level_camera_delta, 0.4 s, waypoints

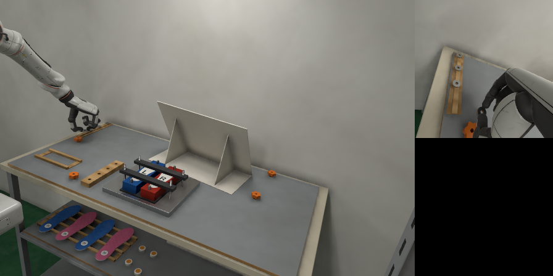R -508 624 1387, 0 100 1, 79 0 61, 5, tips 24 46 154, 25 83 156, 9 62 96, -14 58 85, -30 57 77. Base. Camera 683, 4 39 92, 99 -11 0

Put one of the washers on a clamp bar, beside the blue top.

R557485421499493500495t501505498i501495498m500501495r500502497l500501497 B500500500
